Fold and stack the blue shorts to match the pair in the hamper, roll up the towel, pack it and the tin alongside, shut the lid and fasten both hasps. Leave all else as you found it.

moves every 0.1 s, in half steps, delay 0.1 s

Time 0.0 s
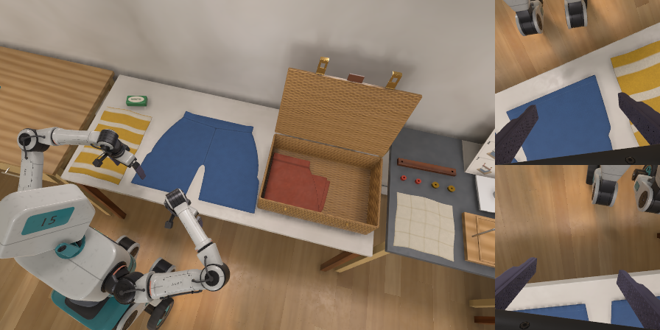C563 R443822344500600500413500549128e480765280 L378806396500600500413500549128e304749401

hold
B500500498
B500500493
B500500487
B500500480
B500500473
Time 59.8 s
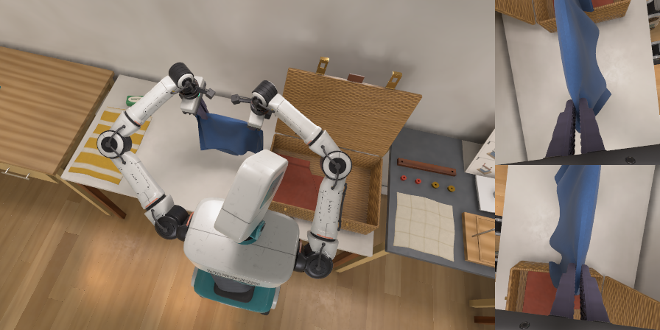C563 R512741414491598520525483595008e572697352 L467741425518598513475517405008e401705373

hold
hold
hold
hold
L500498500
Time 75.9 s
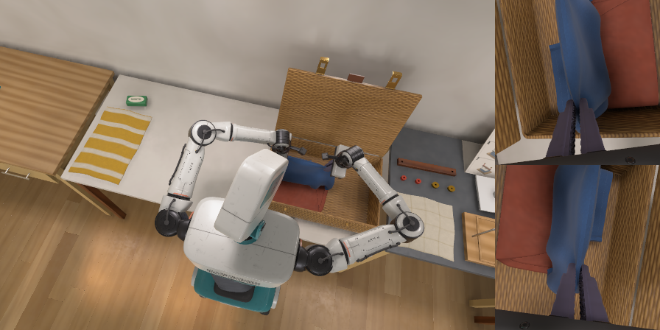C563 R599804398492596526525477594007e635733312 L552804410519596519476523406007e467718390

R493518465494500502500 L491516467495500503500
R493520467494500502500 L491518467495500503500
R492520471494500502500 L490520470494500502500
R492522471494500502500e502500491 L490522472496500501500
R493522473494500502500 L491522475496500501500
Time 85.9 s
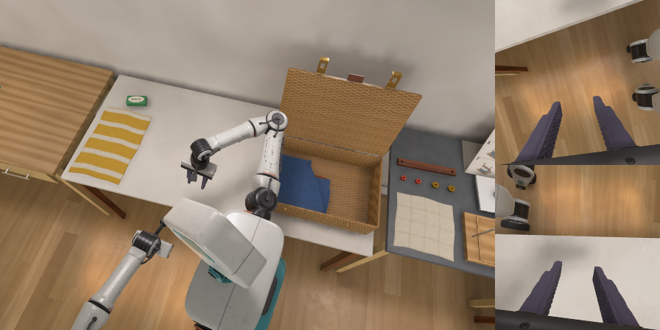C563 R455793375482598492408486536050e531736414 L424793311492598518592514464050e408702230

R501500502 L501502502 B498499528
B498499522
R502500501 L501500502 B498500515
B499501508
B501500502
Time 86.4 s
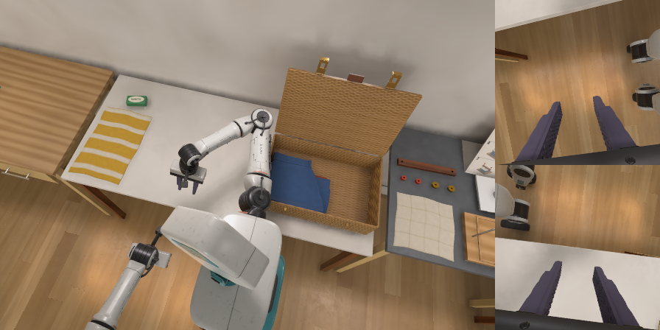C563 R445793368483598490404486526050e519736415 L422793302490598517596514474050e414702220

B506500500
B513500500
R498502501 B521500500
B529500500
B536500501
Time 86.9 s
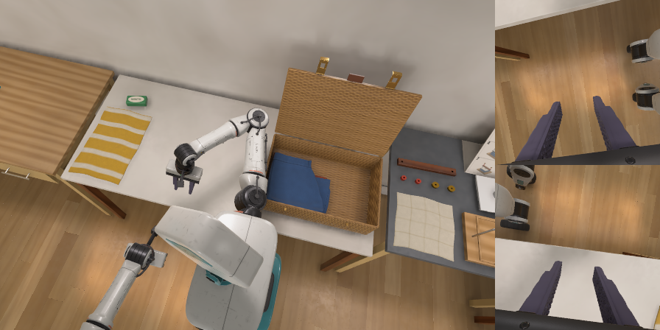C563 R440793369483598490404486525050e514736416 L418793302490598517596514475050e409702221

B542500501
B547500500
B553500500
B557500501
B561500501
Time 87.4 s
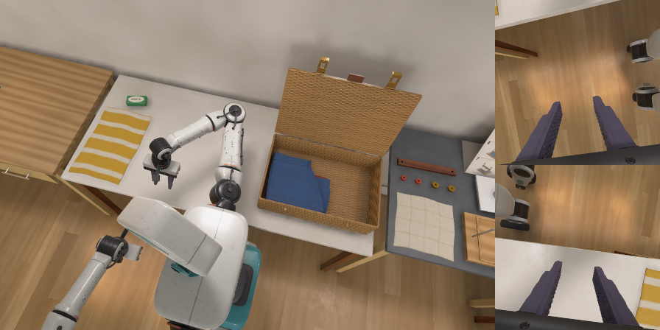C563 R420793374483598490404486525050e490736423 L397793307490598517596514475050e386702227

B565500501
B568500500
B569500500
B570500501
B571500501
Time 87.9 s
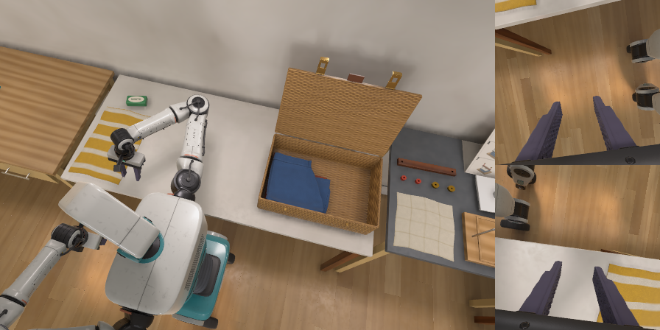C563 R381793384483598490404486525050e455736432 L359793317490598517596514475050e351702236

B570500501
B569500500
B566500500
B563500501
B560500501
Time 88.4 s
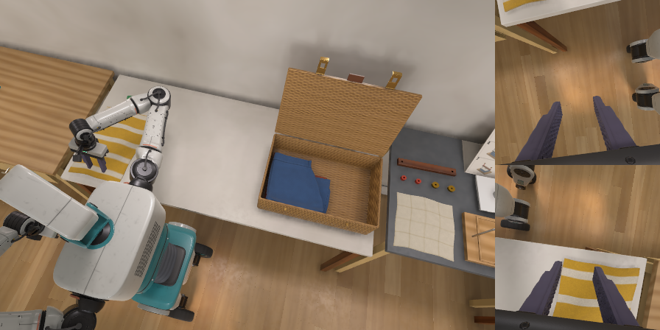C563 R347793393483598490404486524050e418736442 L325793326490598517596514475050e314702246

B556500500
B551500500
B545500501
B539500501
B533500500
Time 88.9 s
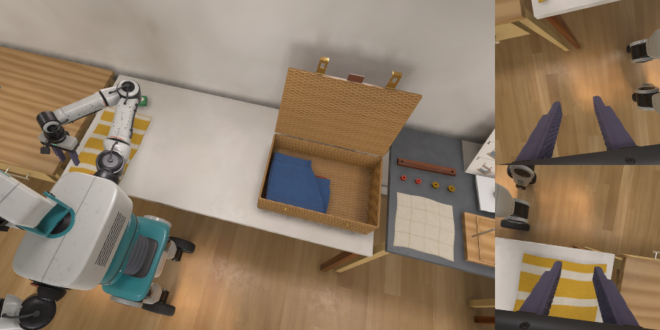C563 R315793401483598490404486524050e388736449 L293793334490598517596514476050e285702253

B526500500
B518500500
B511500500
hold
B500500496
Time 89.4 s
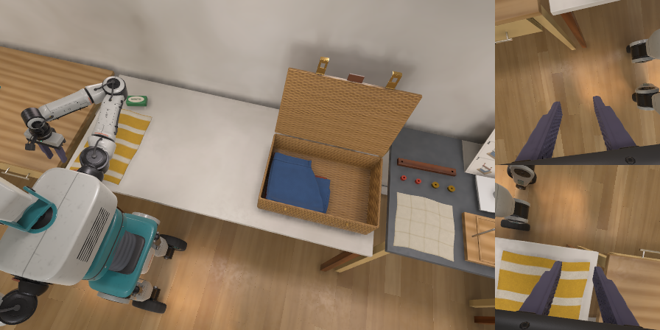C563 R302793404483598490404486524050e376736452 L280793337490598517596514476050e273702256

B499500490
B500500483
B501500476
R501500502500502500500 B501500469
L501500502 B500500462
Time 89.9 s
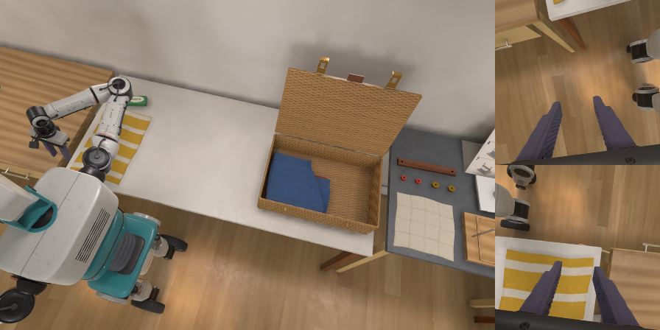C563 R307793407483598491405486529050e383736452 L282793341491598517595514471050e270702261

B500500456
B500500451
B500500446
B500500441
B500500436
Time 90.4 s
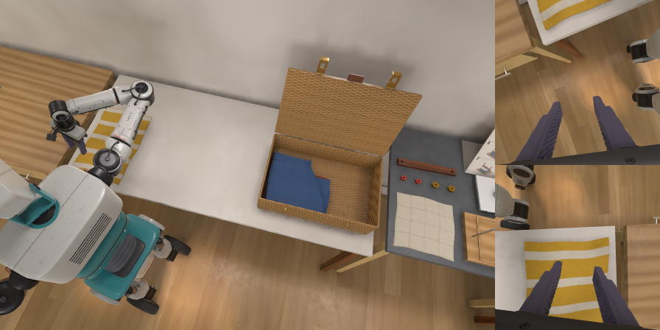C563 R324793416481598494412486545050e407736447 L288793356494598518588514455050e263702279

B500500432
R502500499 B500500428
B500500424
L502500501 B500500422
B500500420
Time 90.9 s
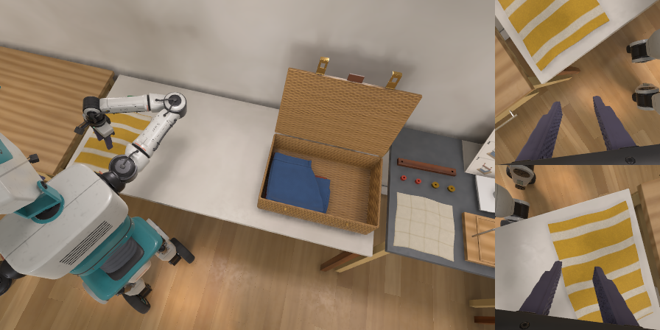C563 R353793424480598499427486567050e441736432 L302793376499598519573514433050e257702308

B500500418
B500500417
B500500417
B500500417
B500500418
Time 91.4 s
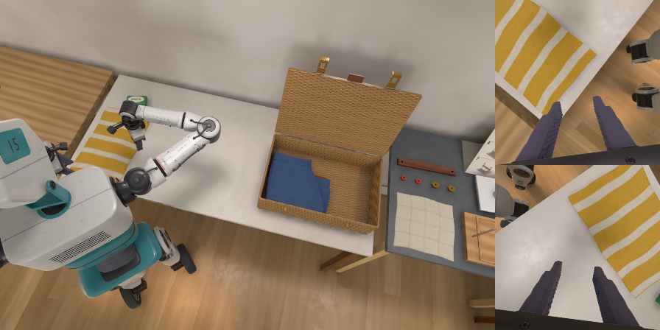C563 R385793424481598505449486585050e474736403 L323793392504598519552514415050e261702343

B500500419
B500500421
B500500423
B500500426
B500500430
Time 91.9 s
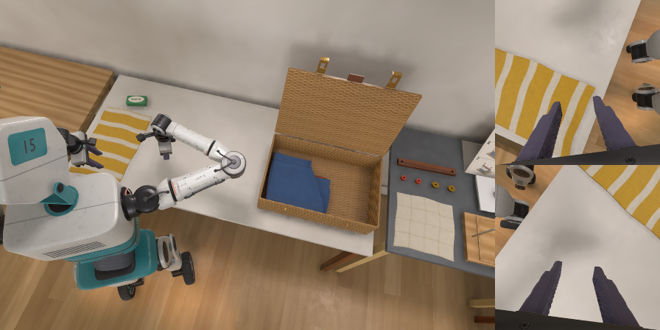C563 R421793411483598511480486597050e496736366 L351793402510598516520514403050e275702374

B500500434
L498500501 B500500439
B500500443
B500500448
B500500454
